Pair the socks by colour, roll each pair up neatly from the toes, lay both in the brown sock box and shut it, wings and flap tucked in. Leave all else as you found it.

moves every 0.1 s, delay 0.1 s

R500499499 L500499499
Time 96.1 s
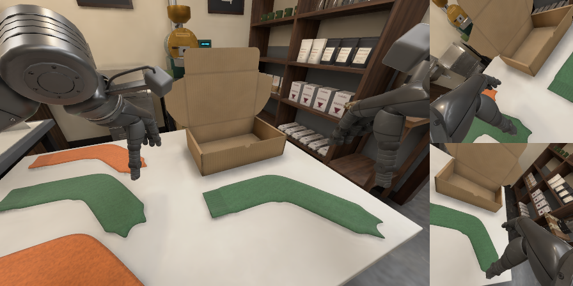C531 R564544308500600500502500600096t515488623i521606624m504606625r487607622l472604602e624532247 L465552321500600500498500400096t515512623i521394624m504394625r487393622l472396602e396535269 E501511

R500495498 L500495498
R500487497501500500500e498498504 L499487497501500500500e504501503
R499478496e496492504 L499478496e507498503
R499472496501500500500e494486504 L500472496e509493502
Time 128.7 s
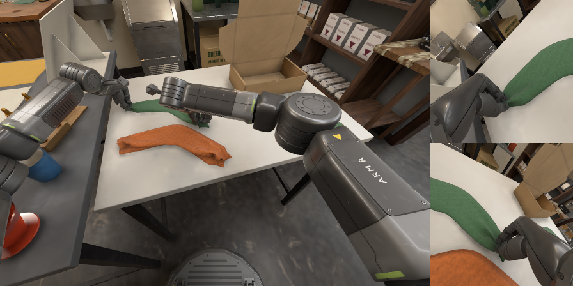C551 R486610364502600504543496590000t515538625i521552626m504551626r487549622l472549610e546557305 L411610385500600505500505400000t515464626i521449626m504449626r487453622l472450610e392570282 E500543

Rt500507499 Lt504463482
Rt500508499 Lm501510495
Rt501512496i499494498m500496498
R502495499t503524490i499489495m501493496 L501494499
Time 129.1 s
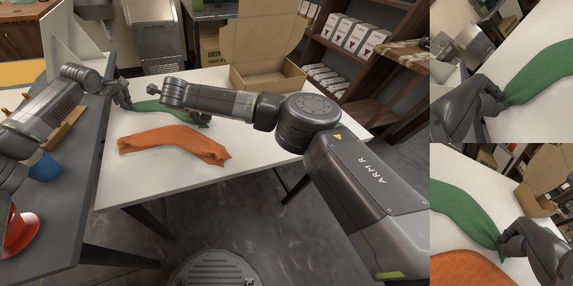C551 R486610364502600504543496590000t514541626i521549625m504547626r487547622l472549610e546557305 L411610385500600505500505400000t515463625i522448626m503449626r487453622l472451609e392570282 E500543

R501484498t505535482i498482491m501490494 L501483499
R501470498 L501469498500500500500
R501460497t505531484e498478501 L501459497
R501455496m498490494e499474500 L500454496
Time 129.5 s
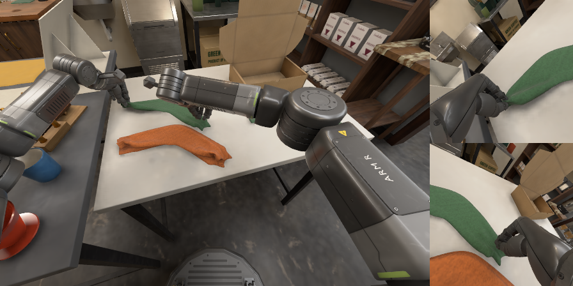C551 R486600363502600504543496590000t516545624i522551626m508547626r487547622l472549610e547552305 L411600384500600505500505400000t515463625i522448626m503449626r487453622l472451609e392566282 E500543

R500452496 L500451496
R500451496t500499500i499497499m497501499r500502500l500501500 L500451496
R500451496t501496501i500499500m499503500r500504500l501504500e495467495 L501451496
R501451496e494465494 L501451496
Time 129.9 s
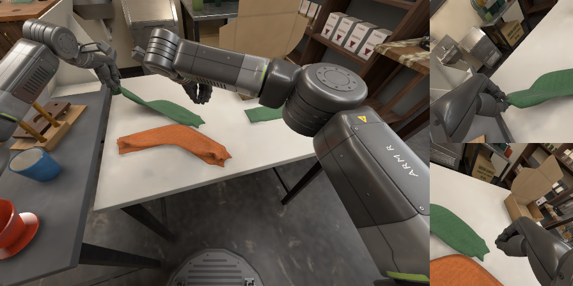C551 R486581362502600504543496590000t514545624i521552626m504549626r487549622l472550610e547540304 L411581383500600505500505400000t515463625i522448626m503449626r487453622l472451609e392558284 E500543

R501450496t501502499i499497498m500501499r500502500e494465492 L501450496
R500461496t501504498i499496498m500500499e493471492 L500460496
R500477497t501503499i500497499e495481494 L500477497
Rt501502499i500499500 L501493498
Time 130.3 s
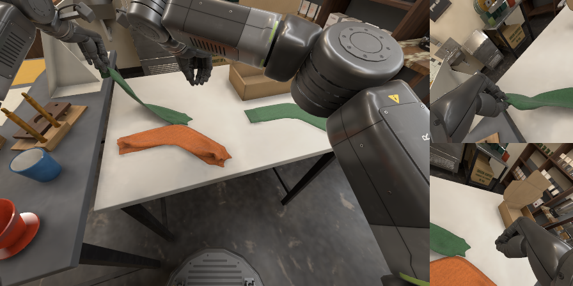C551 R485566361502600504543495590000t513543624i521550625m504550625r487551622l473552610e545528302 L411565382500600505500505400000t515463625i522448626m503449626r487453622l472451609e394551287 E500543

Rt501501499i500501500
Rm500501500
Rt501502499i500499499
Rt501503499m501500500
Rm500499500
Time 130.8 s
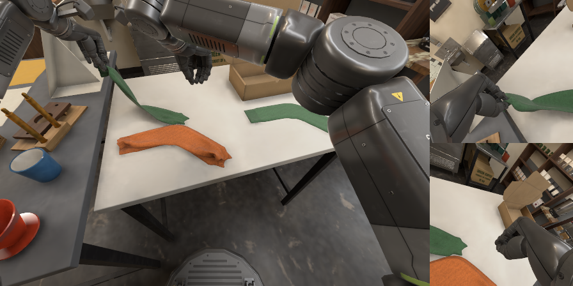C551 R485566361502600504543496590000t513542624i521549625m504551625r487551622l473552610e545528301 L411566382500600504500504400000t515463625i522448626m503449626r487453622l472451609e394551286 E500543

Rm500499500
Rt501503499i501502500
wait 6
Rt501502499
hold
Rt501503499
hold
Rm500499499
hold
hold
hold
R490511502500494500500t501502499i501505501r500501500l499501500
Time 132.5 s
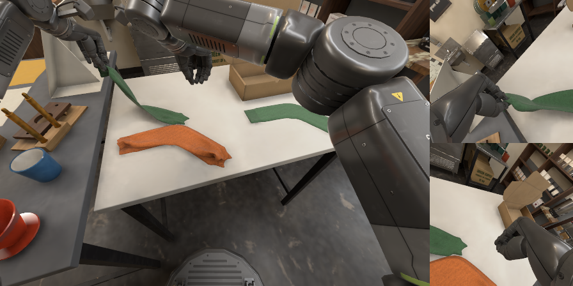C551 R485566361502600504543496590000t513542624i522549625m504550625r487551622l473552610e545528302 L411566382500600505500505400000t515463625i522448626m503449626r487453622l472451609e394551286 E500543

R479523506500488500500t500495500i501510502m500507501r500507501l499505500
R472531508500485500500t500483500i502519502m499518502r500517501l499516500
R472530508500485501500t500477501i502524501m499519501r500521501l500519500
R473530507500485501500t501482500i500518499m501514499r500515499 L501498499
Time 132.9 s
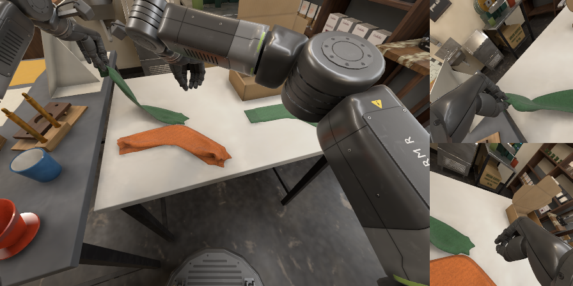C551 R477575363502600504529496596013t513532624i523560628m503561626r487562623l472562610e540535302 L411566382500600504500504400000t515463625i522448626m503449626r487453622l472451609e394551286 E500543

R475529507501485501500t501491500m501508499l501508499
R479529506501488500500t501498500i498503499l501504499e485518498
R485528505501491500500e488514498
R490527503500494501500t501501500l500501500e491515499
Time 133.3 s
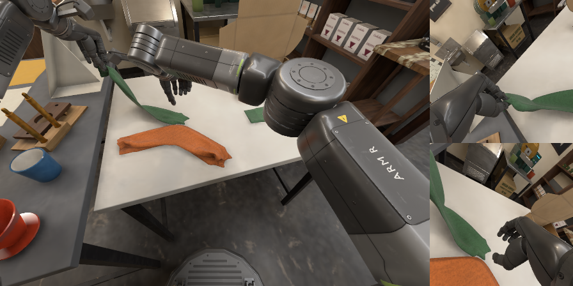C551 R466589367501600504509496600039t514519624i522574626m504572625r487573622l473574609e534542302 L411565382500600504500504400000t515463625i522448626m503449626r487453622l472451609e394551286 E500543

R496526502500497501500i499499500
R499526501
R501525501t500501500
R501516500
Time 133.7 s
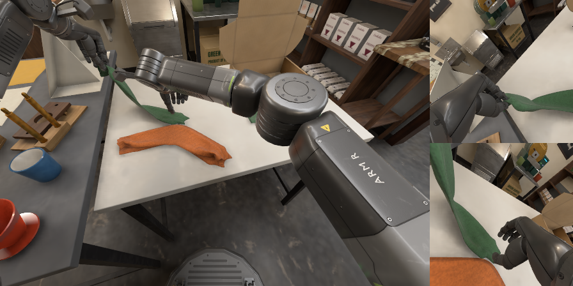C551 R464599368500600504506496600038t515520624i521573626m504573625r487573622l473575609e533549302 L411565382500600505500505400000t515463625i522448626m503449626r487453622l472451609e394551286 E500543

hold
hold
hold
hold
R499510501
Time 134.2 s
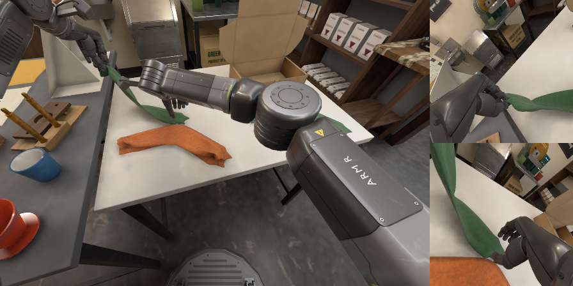C551 R464602368500600504506496600037t515521624i521573626m504573625r487573622l473575609e533550302 L411565382500600505500505400000t515463625i522448626m503449626r487453622l472451609e394551286 E500543

R498519502
R498520501
R500512500e495514498
R500507498e497514498
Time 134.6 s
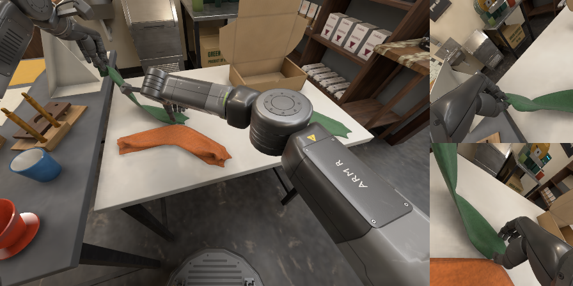C551 R463609369500600504506496600037t515521624i521573626m504573625r487573622l473575609e531555301 L411565382500600504500504400000t515463625i522448626m503449626r487453622l472451609e394551286 E500543

R501505499e497511498
hold
hold
Rt501501501
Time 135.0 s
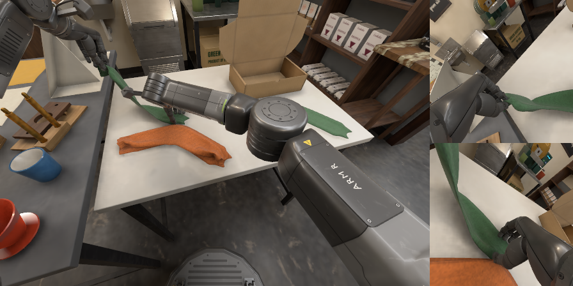C551 R463610369500600504506496600037t515521624i521573626m504573625r487573622l473575609e530557301 L411565382500600505500505400000t515463625i522448626m503449626r487453622l472451609e394551287 E500543

Ri500495500m500497500r500497500l500497500
R501501498t500504500i500493499m500495500r500495500l500495500
Rt500505500i500493499r500495500l500495500
Rt500505500i500494500m500495500r500495500l500495500
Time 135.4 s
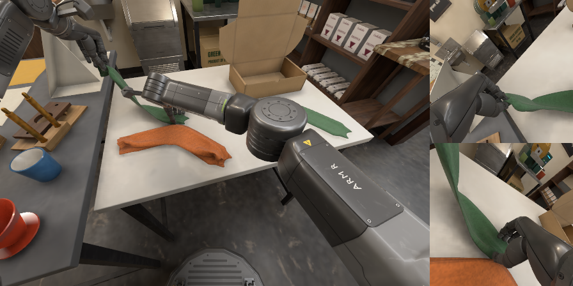C551 R463610369500600504506497600030t514522624i521566625m504568625r487569622l472570609e530557301 L411565382500600505500505400000t515463625i522448626m503449626r487453622l472451609e394551287 E500543

Rt501505500i500496500m500495500r500495500l500495500
Rt501505500i500496500m500495500r500495500l500495500
Rt501506500i500494500m500495500r500495500l500495500
Rt500506500m500495500r500495500l500495500
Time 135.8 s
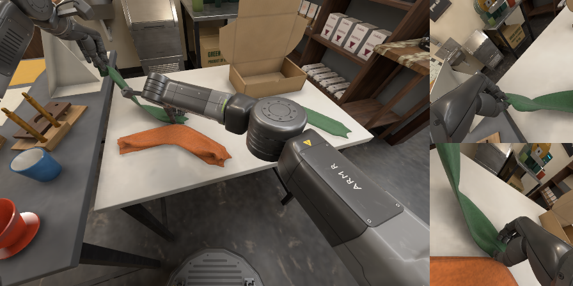C551 R463610369500600503506497600021t515526625i521561625m504563625r487563622l472564609e530557301 L411565382500600505500505400000t515463625i522448626m503449626r487453622l472451609e394551287 E500543

Rt500506500i500495500m500495500r500495500l500495500
Rt500506500i500494500m500495500r500495500l500495500
Rt500507500i500494500m500495500r500495500l500495500
Rt500507500i500494500m500495500r500495500l500495500
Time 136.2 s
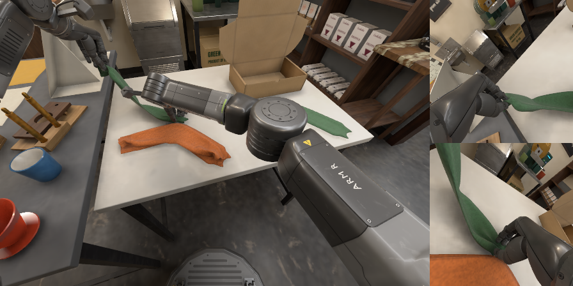C551 R463610369500600504506496600009t514531625i521555626m504557626r487557622l472558609e530557301 L411565382500600505500505400000t515463625i522448626m503449626r487453622l472451609e394551287 E500543

Rt501507499i500493499m500494500r500495500l500495500
Rt501508499i500493498m500494499r500494500l500495500
Rt501508499m500494499r500494500l500495500
Rt501503499i500498499m500499499l501495500
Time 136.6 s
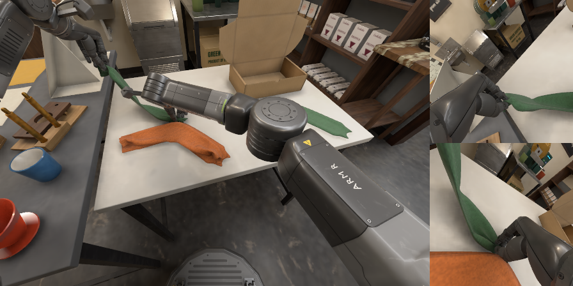C551 R463610369500600504506496600000t515536625i522550625m504551625r487550622l472552609e530557301 L411565382500600505500505400000t515463625i522448626m503449626r487453622l472451609e394551287 E500543

Rt502515495i499491497m501496498
R502502499t503527488i498485493m501493496
Rt504535483i497480490m501491495
Ri498480491r500499500
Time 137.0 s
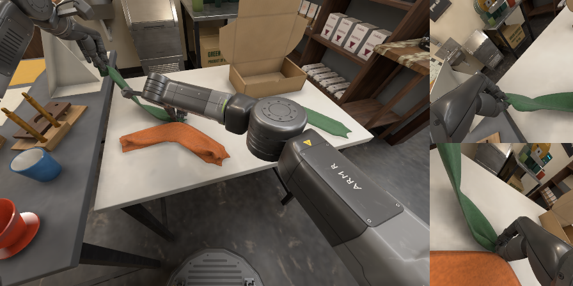C551 R463610369500600504506496600000t513537624i519550625m504550625r487548622l473549609e531557301 L411565382500600505500505400000t515463625i522448626m503449626r487453622l472451609e394551287 E500543

R502501498
hold
R501501497
hold
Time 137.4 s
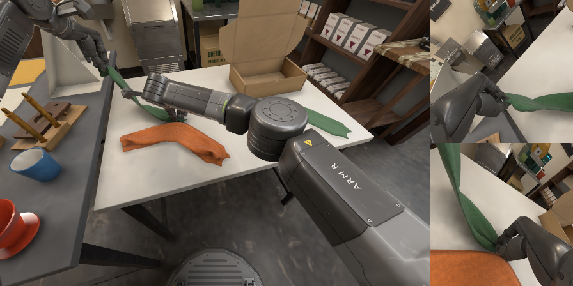C551 R463610368500600504506496600000t514538624i521549625m504550625r487547622l473548609e531557301 L411565382500600505500505400000t515463625i522448626m503449626r487453622l472451609e394551286 E500543

R501501497
R501501497
R501501496
hold
hold
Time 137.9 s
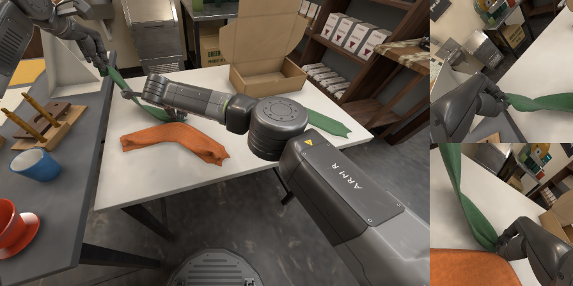C551 R463610368500600504506496600000t513539624i521549625m504551625r487547622l473548609e531557301 L411565382500600505500505400000t515463625i522448626m503449626r487453622l472451609e394551286 E500543

R501501497
hold
R501501497
hold
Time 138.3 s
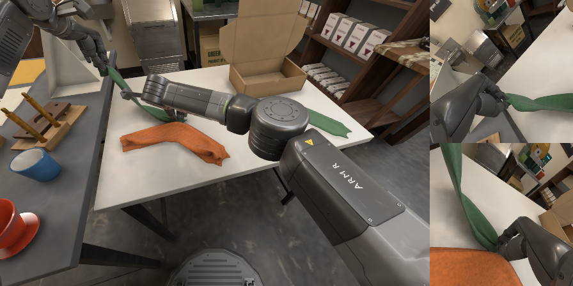C551 R463610367500600504506496600000t513540624i521549625m504551625r487547622l473548609e532557301 L411565382500600505500505400000t515463625i522448626m503449626r487453622l472451609e394551286 E500543

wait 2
R501497499
R502492500
R502486501
R502482502t507525487
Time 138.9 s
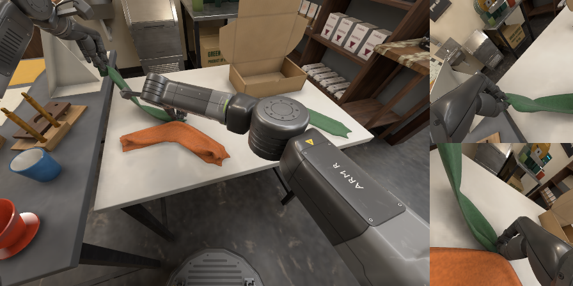C551 R463608368500600504506496600000t511548621i520544624m504551625r487547622l473548609e532556301 L411565382500600504500504400000t515463625i522448626m503449626r487453622l472451609e394551286 E500543

R501479502
R501480501
R501486500
Ri499488493r500504500l500502500
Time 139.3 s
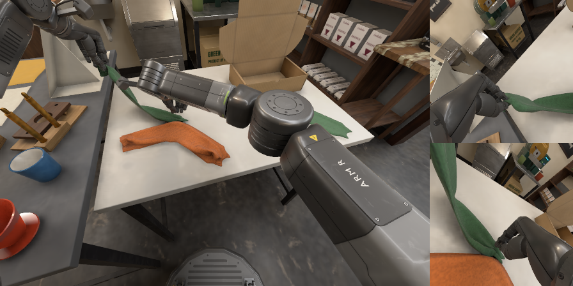C551 R463601369500600504506496600000t511548621i520544624m504552626r487547622l473548609e531552301 L411565382500600505500505400000t515463625i522448626m503449626r487453622l472451609e394551286 E500543

Ri499489494l500504500
hold
Rt506515493i500493496m500491496
Rt505507497i501497499m500494498
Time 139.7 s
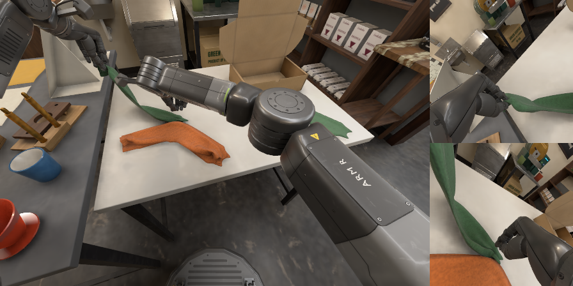C551 R463601369500600504506496600000t511548621i520545623m504553626r487550622l473552609e531552301 L411565382500600505500505400000t515463625i522448626m503449626r487453622l472451609e394551286 E500543

Rt503498500i501502501m500497499
Rt502494501i500504502m500498499
Ri500503501
Rt502496501
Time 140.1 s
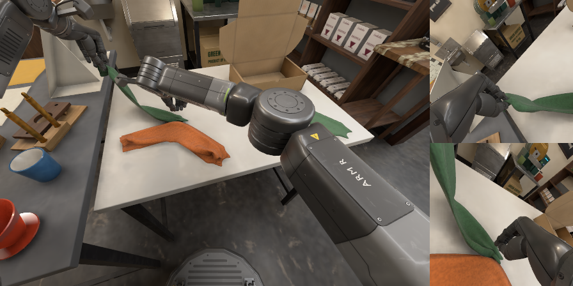C551 R463601369500600504506496600000t512545621i522547625m503552626r487551622l473552609e531552301 L411565382500600505500505400000t515463625i522448626m503449626r487453622l472451609e394551286 E500543

Ri501502501
hold
hold
Rt501497501i501503501 B503499502
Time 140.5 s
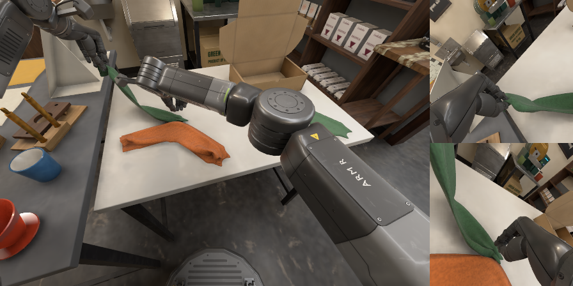C551 R463601369500600504506496600000t512544621i522548625m503552626r487551622l473552609e531552301 L411565382500600505500505400000t515463625i522448626m503449626r487453622l472451609e394551286 E500543

B513494508
B527489515
B540484522
R503502503t500499501 B546483524
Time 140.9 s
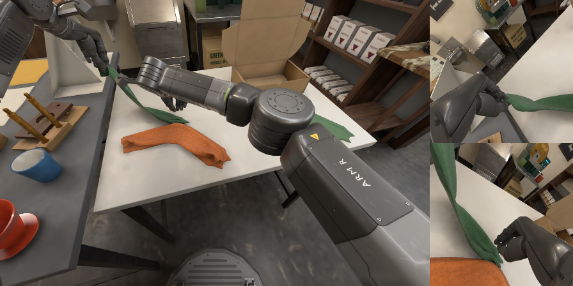C551 R464600370500600504506496600000t512543622i523550626m503551626r487551622l473552609e532553306 L411565383500600505500505400000t515463625i522448626m503449626r487453622l472451609e396551290 E500543

Rt501505499i499497499m501497499 B545483524
Rt502516493i498490496m501494497 B538485520
Rt502519491i498489495m501493496 B525490514
Rt501509497i499494498m501496498 B510496507
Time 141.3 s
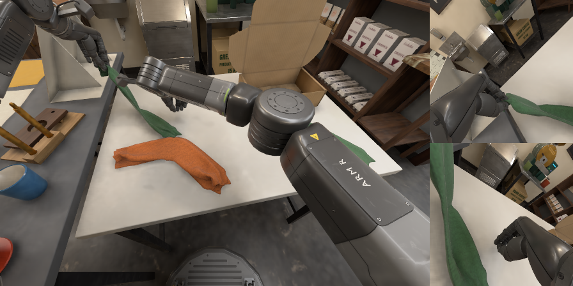C552 R463601368500600503506497600000t513546621i523548625m503551626r487551622l473552609e531552300 L411566381500600504500504400000t515463625i522448626m503449626r487453622l472451609e393551285 E500543

Rt500499501i499501501m501498499
Rt500495502i499504502m501499500
Rt500496501
R503502503500500500500m500498499
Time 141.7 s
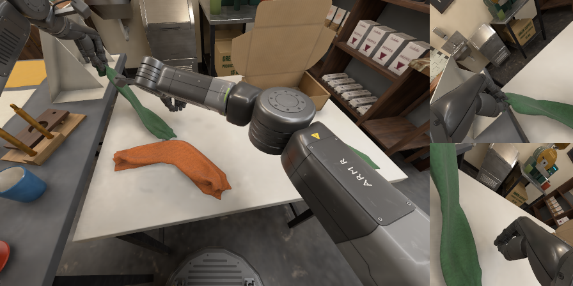C551 R463600368500600504506496600000t512545622i523549625m504552626r487551622l473552609e532552302 L411565382500600505500505400000t515463625i522448626m503449626r487453622l472451609e394551287 E500543

hold
hold
hold
hold
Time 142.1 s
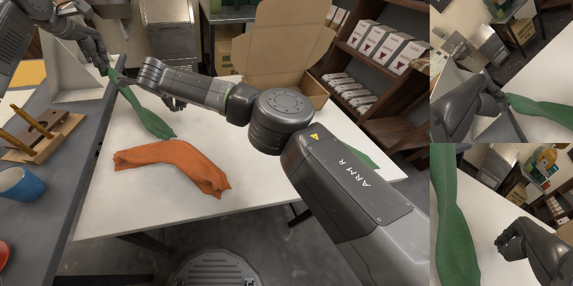C551 R463601369500600504506496600000t512544622i523548625m504551626r487551622l473552609e531552301 L411565382500600504500504400000t515463625i522448626m503449626r487453622l472451609e394551286 E500543

hold
R502499499
R500499495t500496501i501504501m500501500r500503500l499503500
R496498489500501501500t500486502i502515504m500507500r500508500l498511501
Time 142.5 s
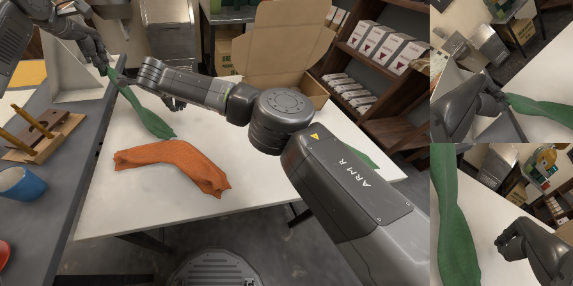C551 R463601369500600504506496600000t512544622i523548625m504551626r487551622l473552609e532552301 L411565382500600505500505400000t515463625i522448626m503449626r487453622l472451609e394551286 E500543

R494496483500502502500t500475502i501524503m499518501r500519501l499522501
R493496481500502502500t501475501i500527501m500521500r500521500l501523500
R494496482500502501500t501484500m500515499
R493497482500502501500t501493500i498510498m501511499r501509499l501508499
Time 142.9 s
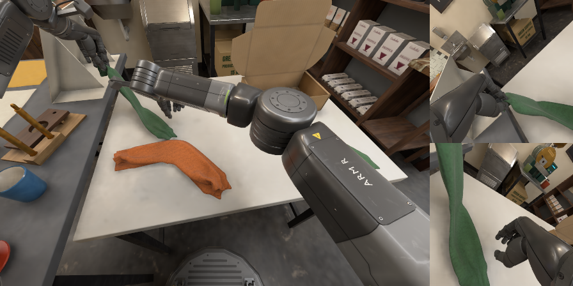C551 R460600362498600504509496600036t512519624i523572628m503570626r487570622l472575610e532552302 L411565382500600505500505400000t515463625i522448626m503449626r487453622l472451609e394551286 E500543

R493497482500503502500r500505500
R493497482t501500500i499501499
R494497483500502501500r500502500
R494498484500502501500
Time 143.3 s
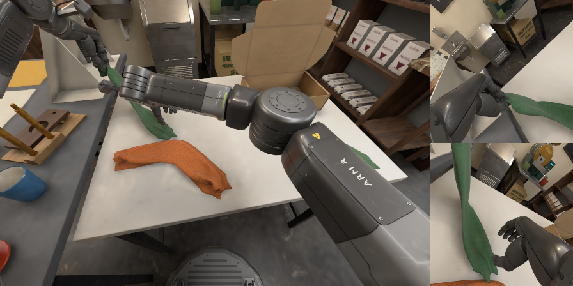C551 R457599355497600505512496599047t514516624i522578626m504577626r487577622l472580609e531552301 L411565382500600505500505400000t515463625i522448626m503449626r487453622l472451609e394551286 E500543

R496501487t501500501i499500500
R497504491
R499506495t501500501
R500507497e498502499
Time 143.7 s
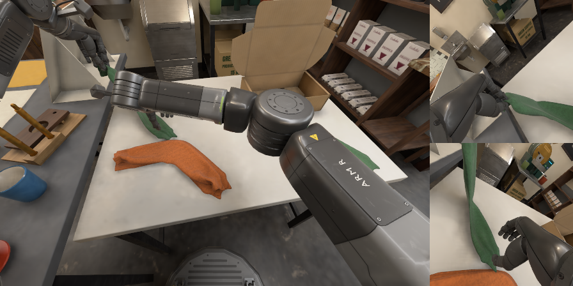C551 R455600351496600505514496599047t514516624i521578626m504578626r488578622l472580609e531553301 L411565382500600505500505400000t515463625i522448626m503449626r487453622l472451609e394551286 E500543

R501506498e500501499
R501502499501500501500
hold
hold
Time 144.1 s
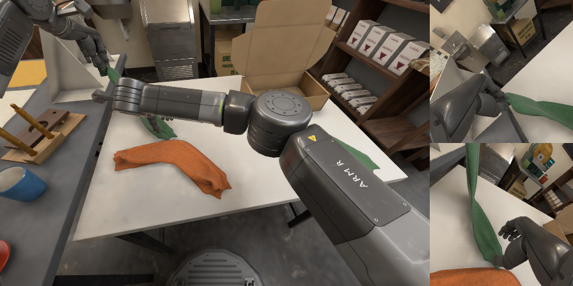C551 R455603351495600505514496599047t515516625i521578626m504578626r488578622l472580609e531554301 L411565382500600505500505400000t515463625i522448626m503449626r487453622l472451609e394551286 E500543

hold
hold
R502498500
hold
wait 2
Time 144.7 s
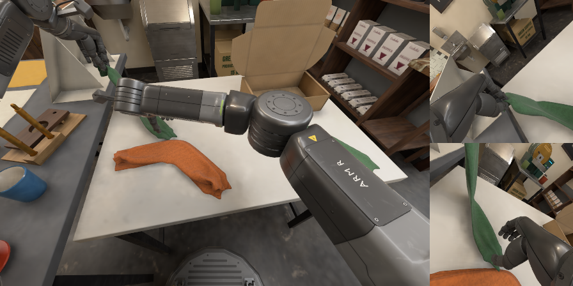C551 R455602351495600505514495599047t515516625i521578626m504578626r488578622l472580609e531554301 L411565382500600505500505400000t515463625i522448626m503449626r487453622l472451609e394551286 E500543

R499509500
R498518500
R498519499
R500511500
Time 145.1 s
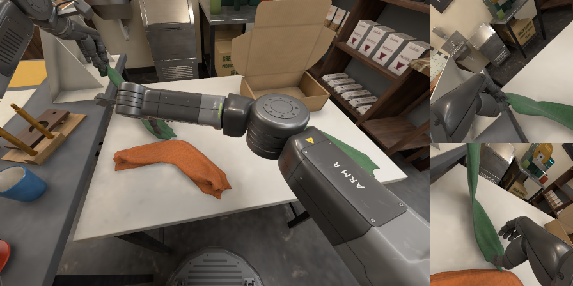C551 R454607352495600505514496599047t515516625i521578626m504578626r488578622l472580609e530557301 L411565382500600505500505400000t515463625i522448626m503449626r487453622l472451609e394551286 E500543

R501506500
R501504499
R501502498
hold
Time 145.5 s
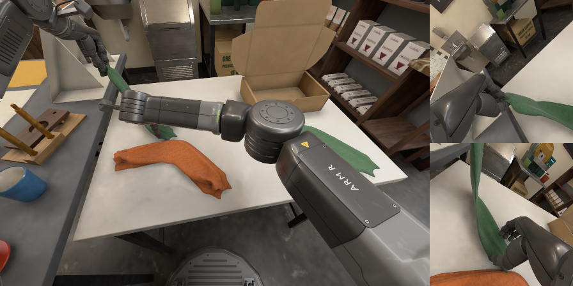C551 R454610352495600505514495599046t515516625i521578626m504578626r488578622l472580609e530558301 L411565382500600505500505400000t515463625i522448626m503449626r487453622l472451609e394551287 E500543

Rt500503500i500496500m500497500r500497500l500498500
Rt500505500i500494500m500494500r500495500l500496500
Ri500494500r500495500
Rt501505500i500494500m500494500r500495500l500496500
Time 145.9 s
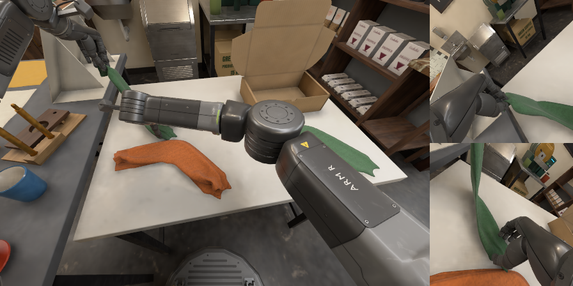C551 R454610352495600505514496599039t514519625i521572626m504573626r488574622l472577609e530558301 L411565382500600505500505400000t515463625i522448626m503449626r487453622l472451609e394551287 E500543

Rt501505500i500494500m500494500r500495500l500496500
Ri500493500m500494500r500495500l500496500
Rt500505500i500493500m500494500r500495500l500495500
Rt500506500i500493500m500494500r500495500l500495500
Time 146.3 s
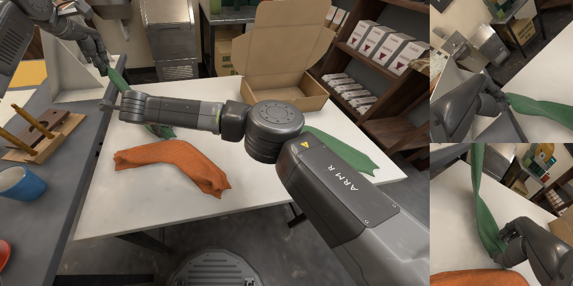C551 R454610352495600505514496599029t515522625i521565626m504566626r488568622l472572609e530558301 L411565382500600505500505400000t515463625i522448626m503449626r487453622l472451609e394551287 E500543

Ri500493500m500494500r500495500l500495500
Rt500506500i500493500m500494500r500495500l500495500
Rt500507500i500493500m500494500r500495500l500494500
Ri500493499m500494499r500495500l500494500
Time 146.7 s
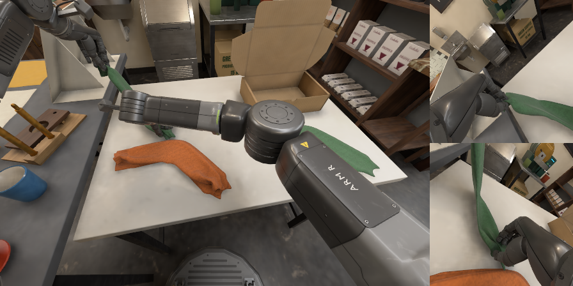C551 R454610352495600505514496599016t515527625i521557626m504558626r488561622l472565609e530558301 L411565382500600505500505400000t515463625i522448626m503449626r487453622l472451609e394551287 E500543

Rt500507500i500492499m500494500r500494500l500494500
Rt500507500i500493499m500494500r500494500l501494500
Rt500507500i500494499m500495500r500494500l501494500
Rt500508499m500494499r500494500l500494500
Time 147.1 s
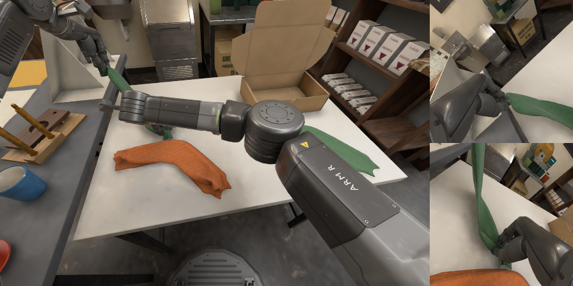C551 R454610352495600505514496599004t515532625i521550626m504551626r488554622l473558610e530558301 L411565382500600505500505400000t515463625i522448626m503449626r487453622l472451609e394551287 E500543

Rt500506498i500498499m500499499r500493500l500493500
Rt502518494i499492497m500496498l500493500
R502502499t503530488i498486493m501493496
Rt505537483i497482491m501490495
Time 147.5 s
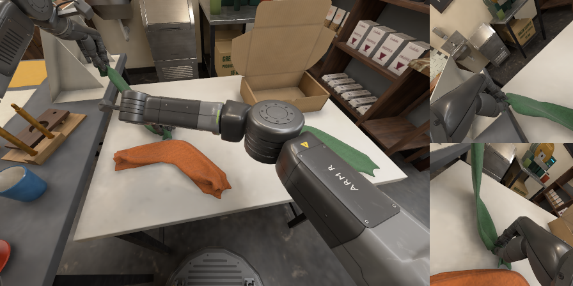C551 R454610352495600505514496599000t514534625i522549625m504550625r488548622l472550610e530558301 L411565382500600505500505400000t515463625i522448626m503449626r487453622l472451609e394551287 E500543

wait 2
Ri496481491
R501501498
hold
Rt504536483
